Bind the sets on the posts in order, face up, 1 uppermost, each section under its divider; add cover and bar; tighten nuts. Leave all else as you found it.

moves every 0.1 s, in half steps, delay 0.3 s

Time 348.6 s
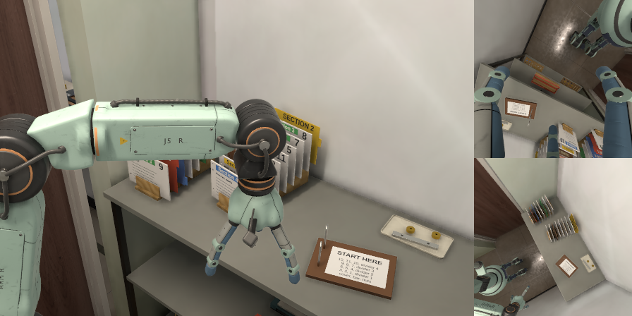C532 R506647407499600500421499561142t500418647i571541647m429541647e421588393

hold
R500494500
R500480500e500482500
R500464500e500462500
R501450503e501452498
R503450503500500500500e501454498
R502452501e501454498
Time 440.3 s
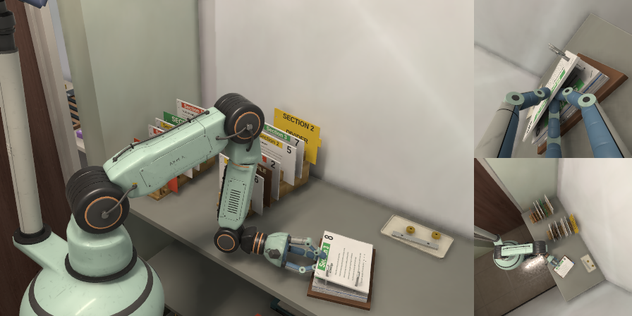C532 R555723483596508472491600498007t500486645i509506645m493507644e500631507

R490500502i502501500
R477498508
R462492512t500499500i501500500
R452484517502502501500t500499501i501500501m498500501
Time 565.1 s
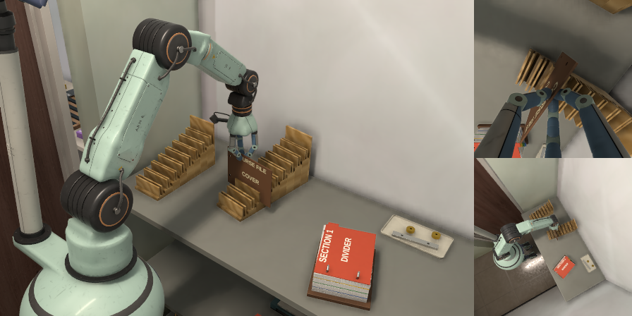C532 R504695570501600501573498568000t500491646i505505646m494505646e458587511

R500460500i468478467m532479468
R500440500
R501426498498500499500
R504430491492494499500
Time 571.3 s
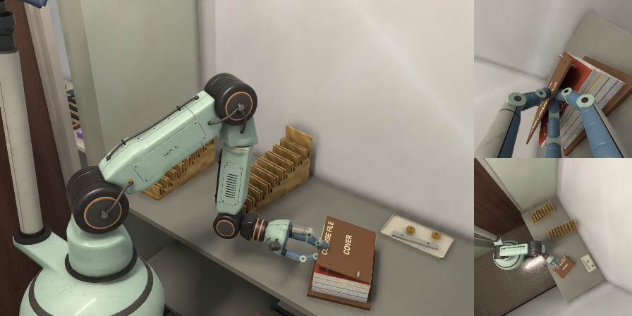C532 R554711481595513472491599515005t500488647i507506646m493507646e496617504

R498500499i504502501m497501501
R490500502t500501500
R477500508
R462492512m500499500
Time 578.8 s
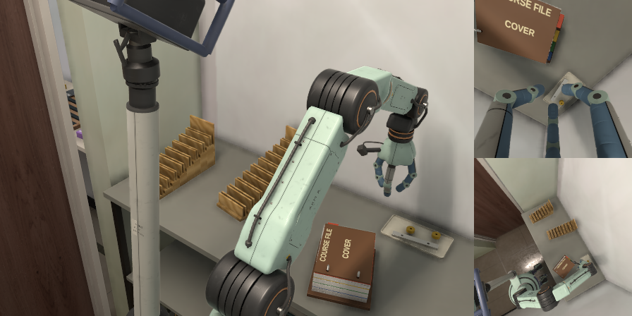C532 R601682507500600500549500587033t500476646i521512647m479512647e547591446

hold
hold
hold
hold
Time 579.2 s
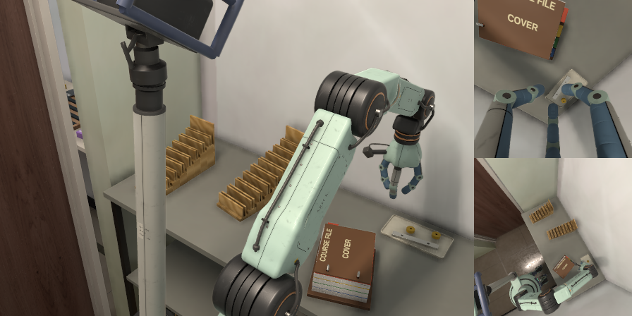C532 R604682505500600500549500587033t500476646i521512647m479512647e550591444

R502504501
R515522506
R530542512
R542562520
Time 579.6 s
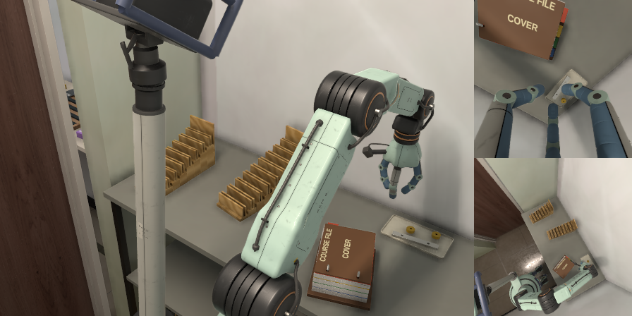C532 R604682505500600500549500587033t500476646i521512647m479512647e550592444

R551576523
R556586526
R558588527
R556588526
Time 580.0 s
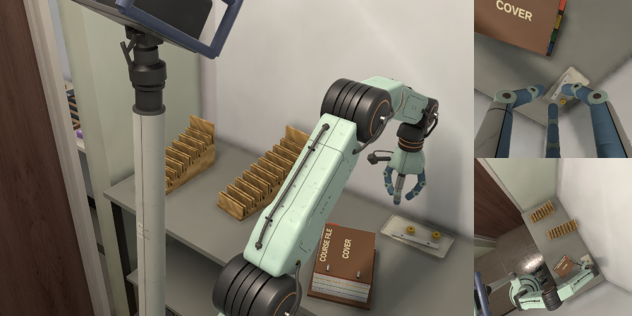C532 R609691508500600499549500587033t500476646i521512647m479512647e555598448

R553582524503502499500
R545568521
R537552515
R520528509
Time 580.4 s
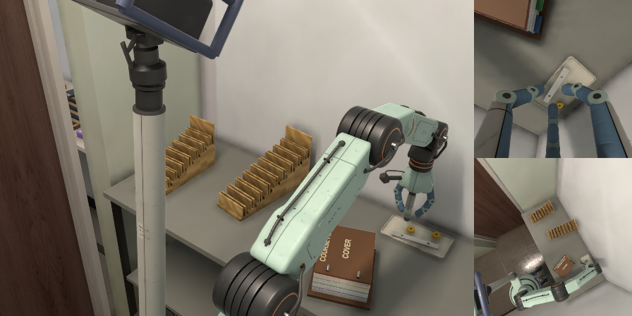C532 R622710514500600499549501587033t500476646i521512647m479512647e565617455

hold
hold
R498500499500500500500
hold
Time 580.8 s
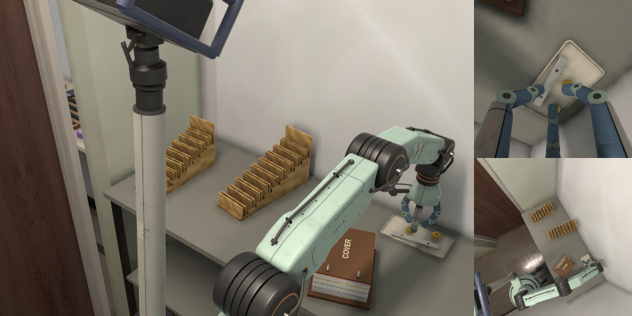C532 R629721517500600500550500587033t500476646i521512647m479512647e571632459

R502504501
R509522499500498500500
R515542495500496500500
R510544496500496500500
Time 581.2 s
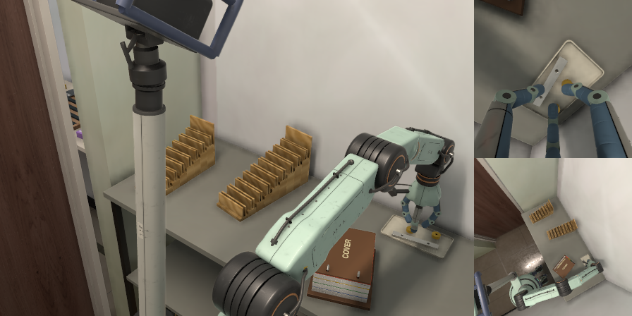C532 R629721517500600500550500587033t500476646i521512647m479512647e571632459

R503536499
R500524504
R501516507
R504512506
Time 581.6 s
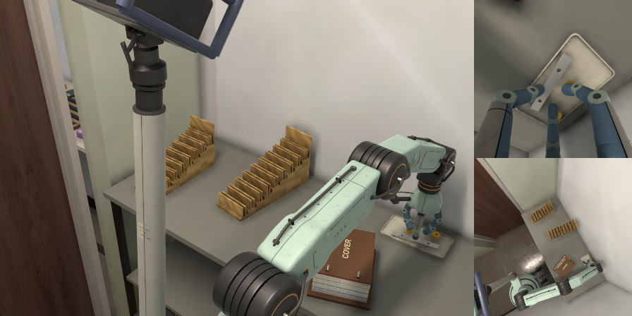C532 R631728517500600500548500588033t500476646i521512647m479512647e573638459

R503510503t500504500i497499501m505497500
R501508503
R501508503t500499501i496498500
Ri495497500m505497500
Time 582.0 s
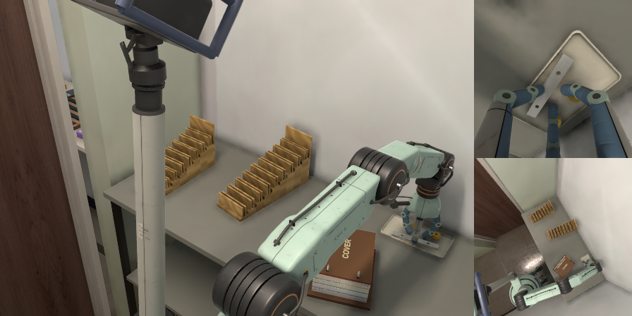C532 R632732518500600500548500588032t500476646i520511646m479512647e573642460

Ri495497500m505497500
Ri495497500m505497500
Ri495497500m505497500
Ri495497500m505497500
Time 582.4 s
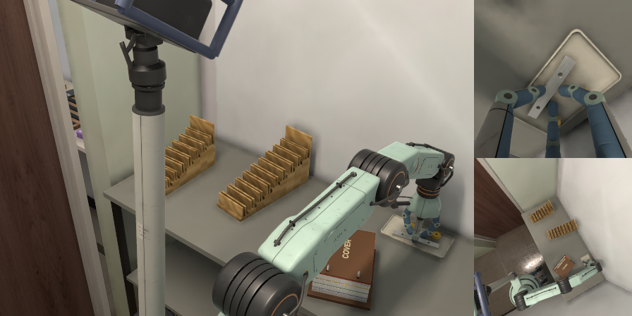C532 R632732518500600500548500588024t500477646i516509647m484509647e573642460

Ri495497500m505497500
Ri494497499m506497499
Ri494496499m506496499
Rt500502500i495497497m505497497
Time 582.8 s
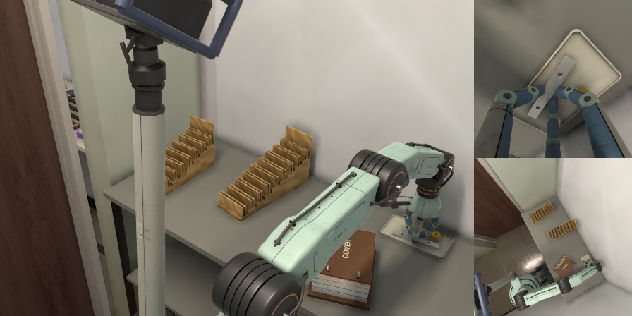C532 R632732518500600500548500588016t500477646i511506648m490506648e573643460

R500506500t500505498i492495494m508495494
R500500500
R500490500
R500474500t500505499i493496496m507496496
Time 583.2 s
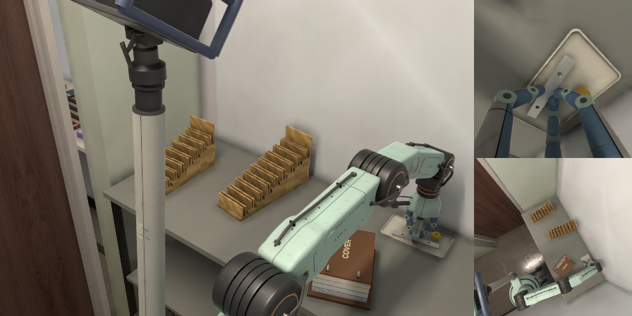C532 R632732518500600500548500588010t500477646i507505647m494504647e573643460

R498460499t500504499i492496496m508496496
R483452489500498500500t500505498i491496495m509496495
R465448475t500506498i490495494m510495494
R448444463499496502500t500507497i489495493m511495493
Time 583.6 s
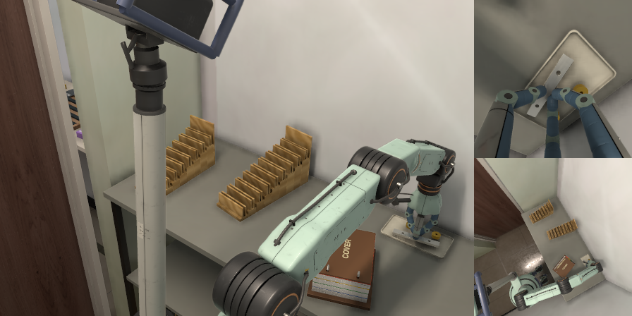C532 R632727518500600500548500588006t500480645i506502646m494502646e573639459

R435446453497494501500i488494492m512494492
R424448444497492501500t500508496i487494492
R415452438497492503500
R407456433497494503500
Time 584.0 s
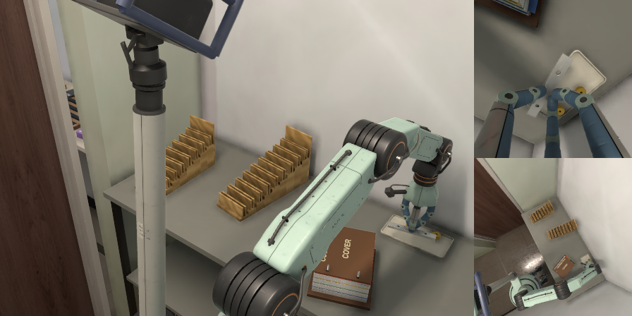C532 R623717512500600500546500589006t500480646i506502645m495502646e568623456

R404464429497492503500
R402470429495492502500t500508497
R402478429494492504500
R405484432496492505500
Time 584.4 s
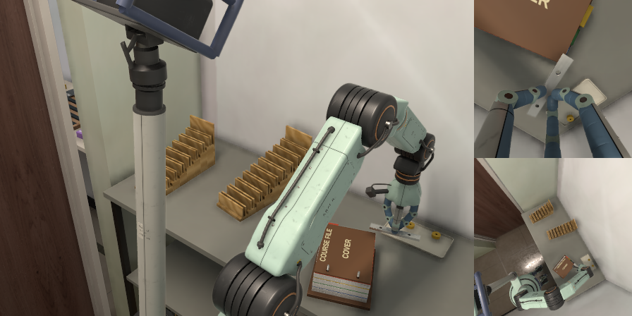C532 R602706495499600498540502592006t500480645i506502645m495502645e553594444

R410490436497492503500
R422494443495494502500
R430496449495494502500
R445500460
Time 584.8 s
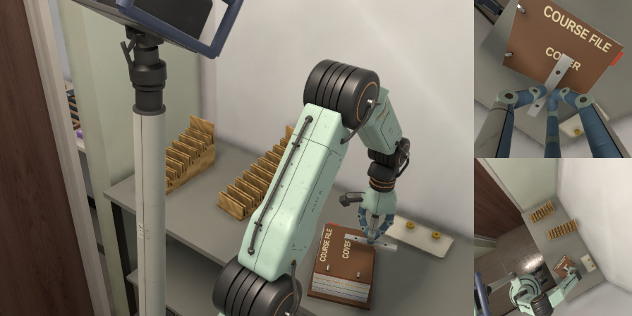C532 R581702480498600496534504594006t500480646i506502645m495502645e540581434

R459500470497496501500
R478500484
hold
R500500500499500502500
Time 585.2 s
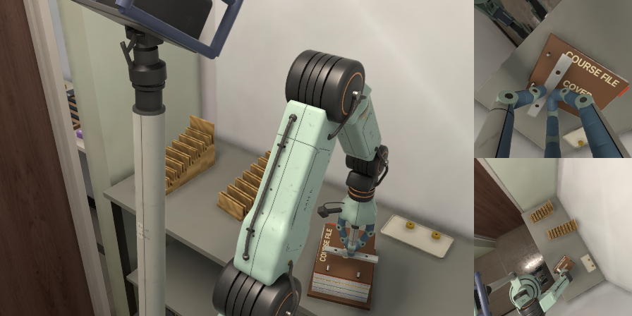C532 R569702471498600494532506595006t500480646i506502645m495502645e534577429

hold
R500502500
R496508494
R492514488
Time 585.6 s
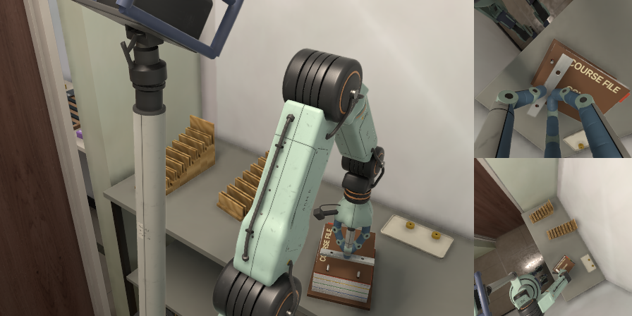C532 R568702470498600493530507595006t500480646i506502645m495502645e533576427

R491518485
R491518485
R495516491
R499514497
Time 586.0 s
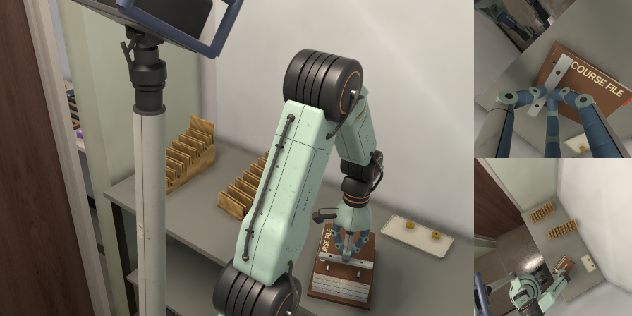C532 R566704468498600493530507595006t500480646i506502645m495502645e533576428

R500510500
R500508500
R500508500
R500508500
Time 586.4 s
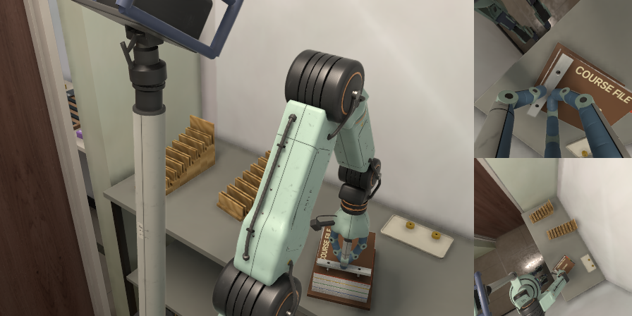C532 R566708466498600493530507595006t500480646i506502645m495502645e534576429

hold
hold
hold
R500506500
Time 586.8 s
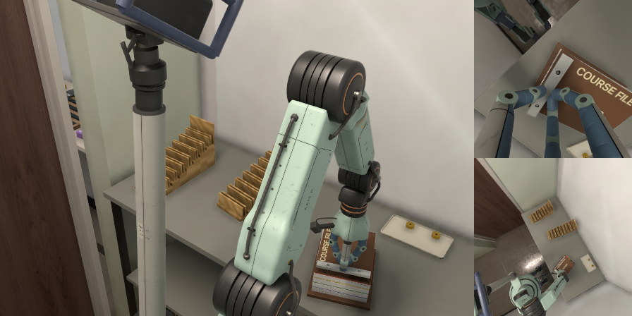C532 R566709466498600493530507595006t500480646i506502645m495502645e535577430

R500514500
R500514500
R500510500i488494493
R500506500t500505498i495498496m505498496
Rt500499500i507505500m493505500
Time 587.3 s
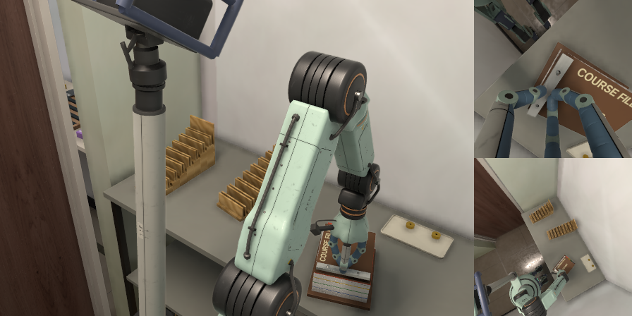C532 R566711466498600493530507595006t500480646i506502645m495502645e536578431

Rt500495501i516510501m484510501
Rt500494501i515510502m484510502
hold
hold
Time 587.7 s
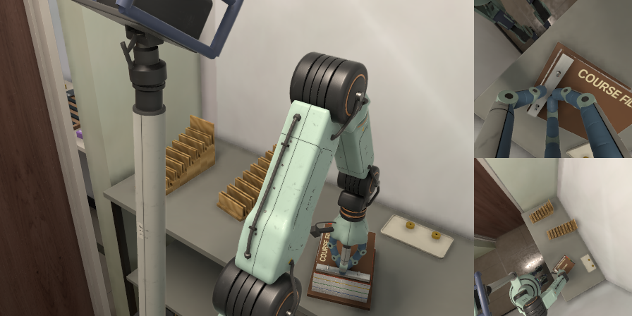C532 R566712466498600493530507595016t500478646i512506645m489506645e537579432

hold
R500498500
R500488500
R500476500
R500462500
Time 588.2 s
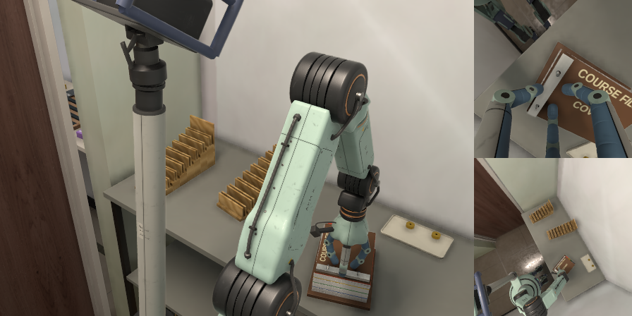C532 R566712466498600493530507595036t500474646i522513647m478512647e537579432

R502454501499498502500
R511458511500490500500
R523466523500480500500
R535476536500470500500
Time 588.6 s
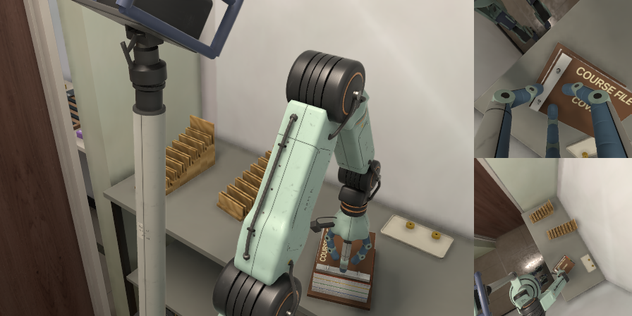C532 R566707466498600493530507595036t500474646i522513647m477513647e534576428

R546486545503462499500
R556494554503456499500
R562500559503450499500
R567510567503446497500
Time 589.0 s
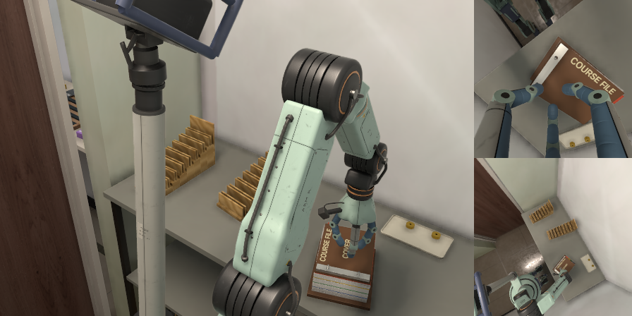C532 R570699471498600493516507598036t500474646i522513647m477513647e533576427

R574516572503446497500
R577522576502446496500
R579528576503446497500
R580534579503446497500
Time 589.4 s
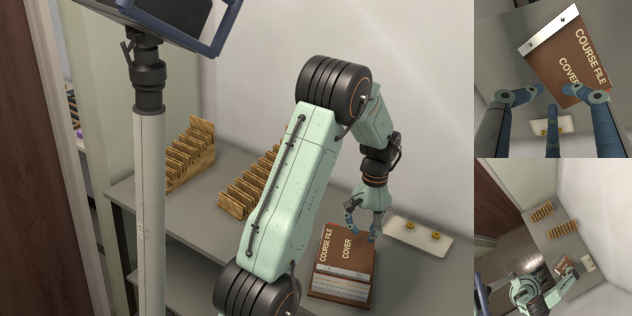C532 R585700486501600495474505597036t500474646i522513647m477513647e543584438

R582538580503444497500
R579542576503446497500
R574544572505446498500
R569544568506448496500
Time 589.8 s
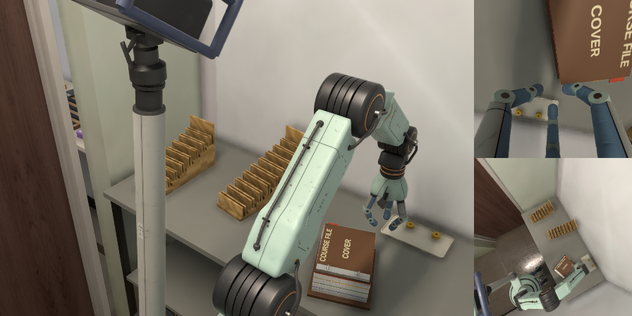C532 R603706504504600498438504578036t500474646i522513647m477513647e554600450

R566542565504450495500
R559540557503452497500
R551538549503458497500
R540530539503466497500
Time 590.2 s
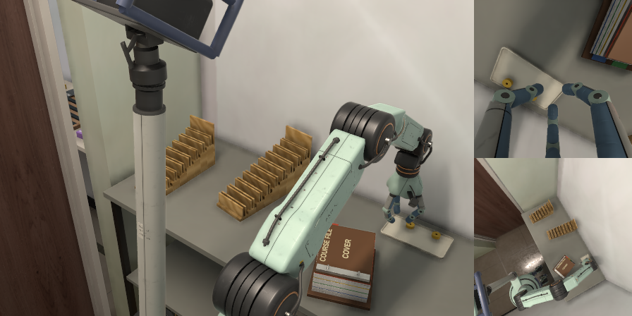C532 R617714518504600502414503551036t500474646i522513647m477513647e562615457

R529522529503476497500
R515512517503488499500
hold
R502500501
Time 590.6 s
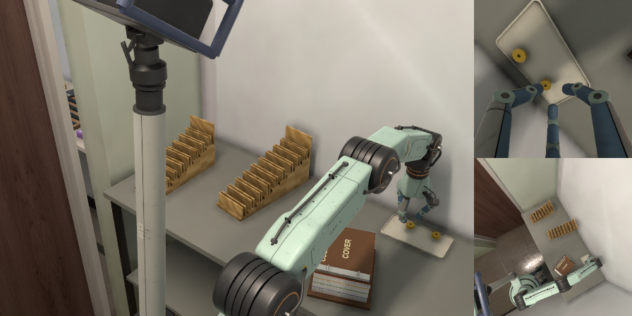C532 R629722530505600505402504519036t500474646i522513647m477513647e570642464

R500500500501500498500
hold
R500500500
R503504499
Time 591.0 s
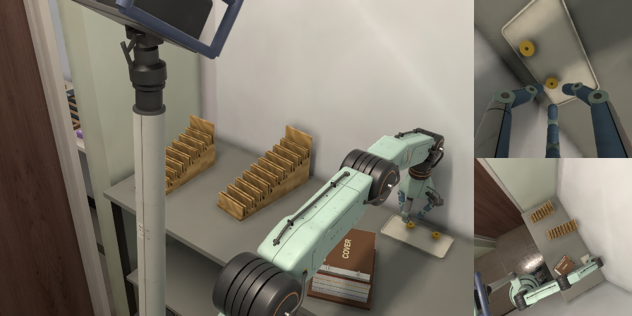C532 R630723531505600506401504516036t500474646i522513647m477513647e570645464

R506520496499500502500
R509536493499502502500
R507542494
R503532499t500505500i495497500m505498500
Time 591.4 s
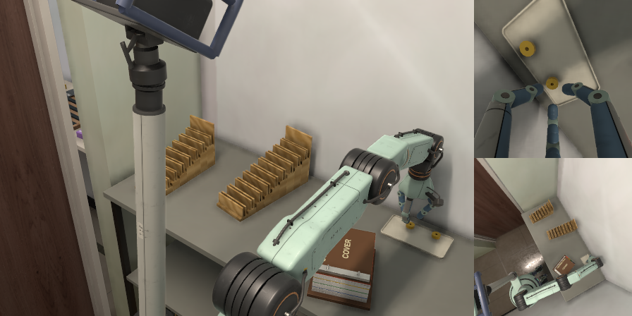C532 R630724531505600506401504516036t500474646i522513647m477513647e570646464

R502518501
Rt500505500i495497500m505497500
Rt500505500i496498500m505497500
R500502500t500503499i496498498m504497498
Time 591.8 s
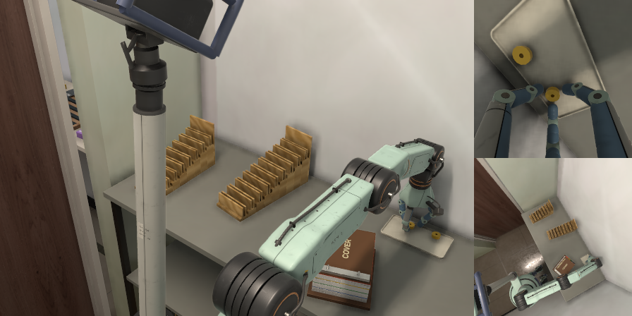C532 R631732530504600505401503517034t500475646i521512647m478512647e571651464

Rt500512494i485491491m516491491
R500500500t500518490i476486484m524486484
R500492500t500520489i475485483m526485482
R500482500t500524486i471483478m529483478
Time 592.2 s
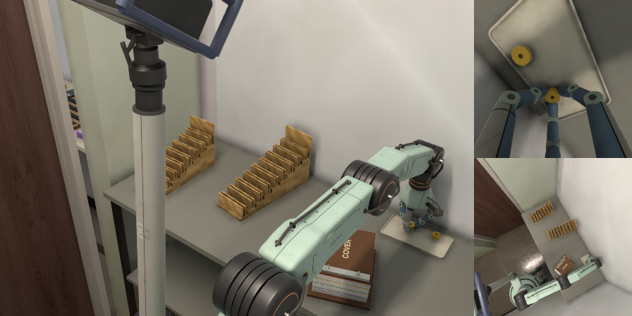C532 R631732530504600506401504517022t500481646i516509647m483509647e571652464

R498464499
R495446496497498501500m528482478
R483442484497494503500i472483479
R467446471497488501500
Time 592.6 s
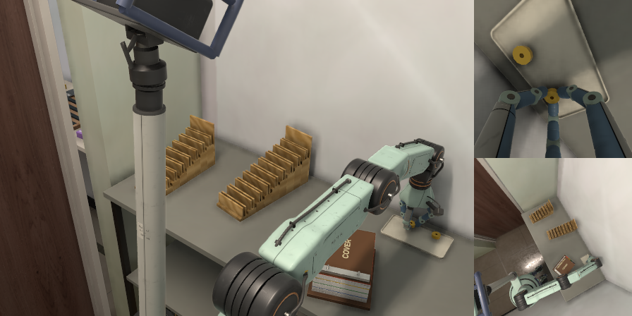C532 R631730530504600505401503517017t500482645i514508645m486509645e571648464

R449450457497482501500
R434456446497478501500
R420460436497474501500
R413464429497470503500
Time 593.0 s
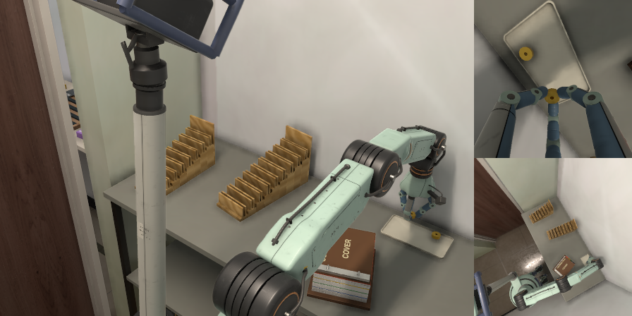C532 R626718525504600504401503510017t500482645i513508645m486509645e567627460

R405470421497466503500
R401476420495464502500i473483480m527482479
R398478416495464502500
R398482416497464503500
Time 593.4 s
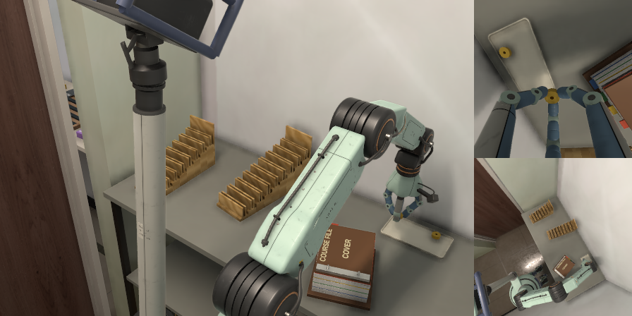C532 R609709511502600504401503489017t500482645i513508645m486508645e556601450

R400484419497464503500
R400486419495464502500
R405490421495466502500
R410492425497468503500
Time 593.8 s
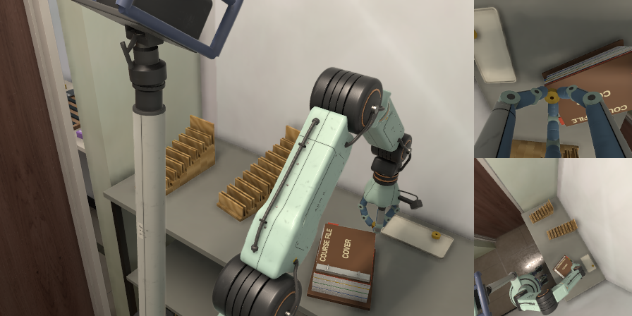C532 R590705495502600503406502466017t500482645i513508645m486508645e546588441

R420494436497470503500
R430496445497474501500
R445498455497480501500
R460498466497486501500
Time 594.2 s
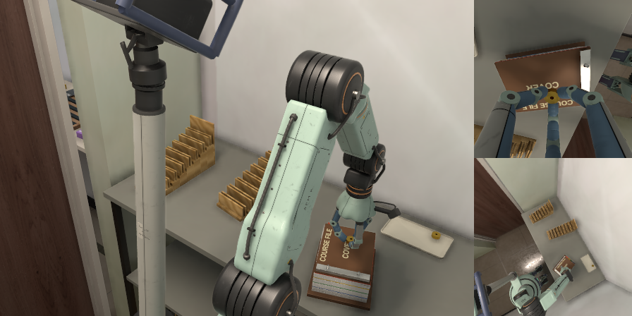C532 R569702477501600501418501443017t500482645i513508645m486508645e533576429

R479498483499492502500
R493500495i474482480m526481479
hold
hold
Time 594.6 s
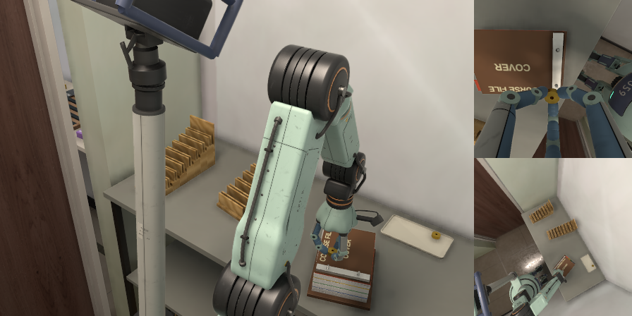C532 R557702467501600500428501431017t500482645i513508645m486508645e526572421

R499516497506518502500
R500532496511534505500
R502532496509524504500
R501524498
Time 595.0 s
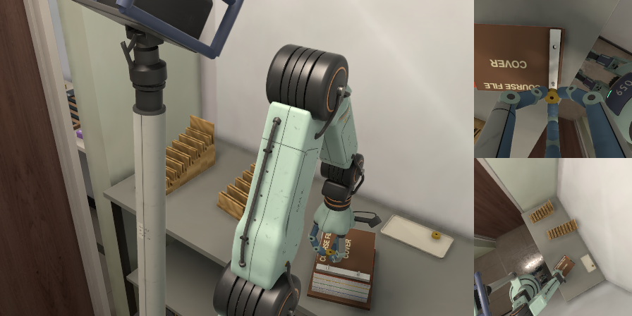C532 R556702466500600501428501431017t500482645i513508645m486508645e526572421

R500516500
R498514499
R500514500
R499512502500498500500
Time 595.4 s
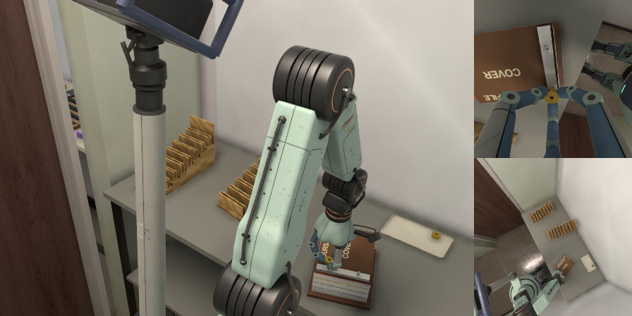C532 R556708465498600506419502442017t500482645i513508645m486508645e529573423

R499506502494482498500
R499502502489468495500
R498502504491476496500
Rt500525485i475480480
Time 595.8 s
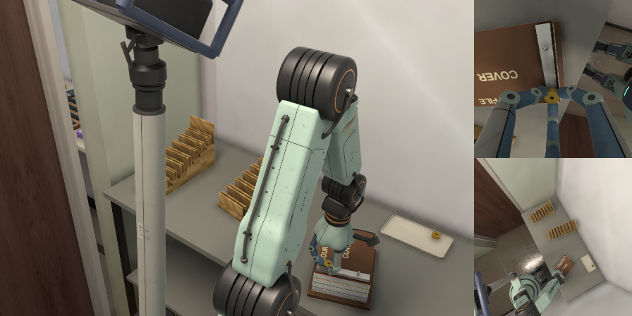C532 R556711466498600506420502440017t500482645i513508645m486508645e530574426

R499502502
hold
R499502502500508500500
R499500502499550502500i476478479m528484479
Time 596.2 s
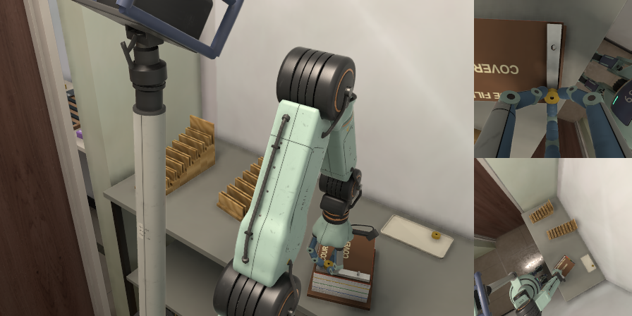C532 R556711466500600501429500430017t500482645i513509645m485507645e530575427

R499500502499594502500
R499500502500614500500
R499500502500618500500i473482479m524480480
R500500500499620502500
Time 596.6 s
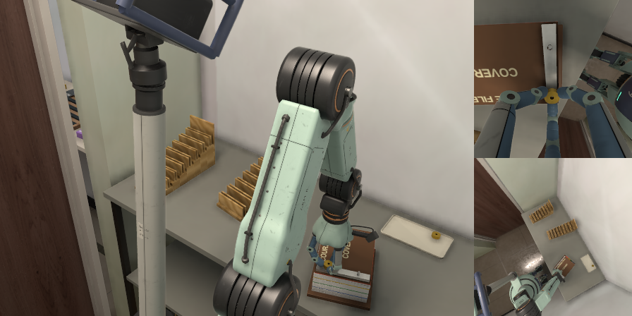C532 R555711466500600501419500442017t500482645i514507645m486508645e530575427

R500500500499618502500t500524485m523480481
R500500500500618500500
R500500500500620500500
R500500500502620501500t500526484i472482478m524479480
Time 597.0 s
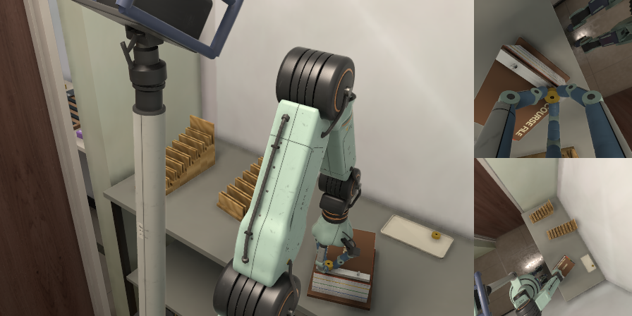C532 R555711466500600500403500526017t500482645i515506645m487509645e530575427

R500500500501620503500t500527483i471482476m525479478
R500500500499618502500i470482476m526478478
R500500500500618500500
R498500499500618500500
